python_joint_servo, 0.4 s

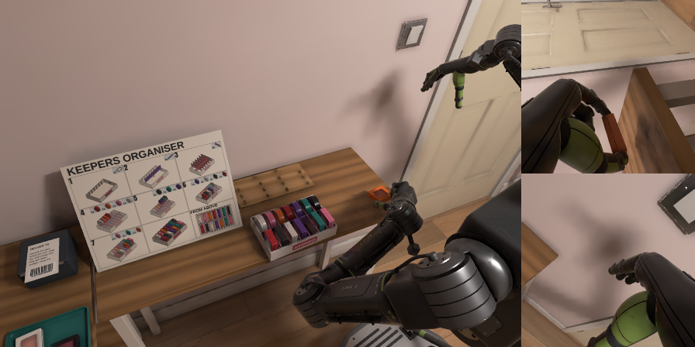R joints 72 64 -33 114 -107 102 -144, 450 -333 1077, 0 0 -100, 100 0 0, 96, tips 15 -12 123, 21 106 124, 4 106 125, -13 107 122, -28 104 102. L joints 35 20 -74 127 3 -61 -20, 369 -94 836, 78 -12 -62, 9 99 -7, 33, tips 15 -13 124, 15 -77 125, 7 -45 63, -10 -42 57, -22 -41 51. Torso joints 353. Base. Camera -24 613 1621, 61 -39 -69, -54 -84 -1
right.servo_j([1.256, 1.124, -0.574, 1.983, -1.875, 1.788, -2.510])
right.gripper.move(0.096)
right.move_thumb(0.015, -0.012, 0.123)
right.move_index(0.021, 0.106, 0.124)
right.move_middle(0.004, 0.106, 0.125)
right.move_ring(-0.013, 0.107, 0.122)
right.move_little(-0.028, 0.104, 0.102)
left.servo_j([0.610, 0.354, -1.289, 2.221, 0.052, -1.072, -0.348])
left.gripper.move(0.033)
left.move_thumb(0.015, -0.013, 0.124)
left.move_index(0.015, -0.077, 0.125)
left.move_middle(0.007, -0.045, 0.063)
left.move_ring(-0.010, -0.042, 0.057)
left.move_little(-0.022, -0.041, 0.051)
torso.move(0.353)
base.move(0.000, 0.000, 0.000)

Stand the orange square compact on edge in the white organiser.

right.servo_j([1.255, 1.125, -0.574, 1.983, -1.875, 1.787, -2.511])
left.servo_j([0.564, 0.411, -1.112, 2.317, 0.172, -1.166, -0.173])
left.gripper.move(0.017)
left.move_thumb(0.016, -0.029, 0.122)
left.move_index(0.017, -0.062, 0.122)
left.move_ring(-0.011, -0.042, 0.057)
left.move_little(-0.021, -0.041, 0.052)
